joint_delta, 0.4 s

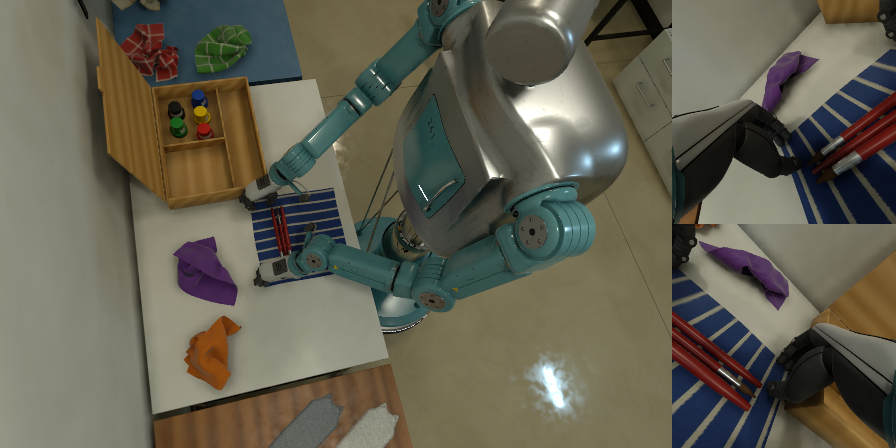R joints 17 13 -40 71 -6 -46 45, 461 -139 16, -1 1 -100, 100 1 -1, 30, tips 15 24 124, 21 69 125, 4 69 125. L joints 19 3 -41 64 -15 -48 50, 464 77 16, 0 0 -100, -100 0 0, 30, tips 15 -24 125, 21 -69 125, 4 -69 126. Torso joints 451. Base. Camera 531 404 1275, -20 -33 -92, -96 23 12

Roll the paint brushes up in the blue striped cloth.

R502496500486498509501501t500501500i500501500m500500500 L504495500483496511504501t500501499i500500500m500500500 B500500500
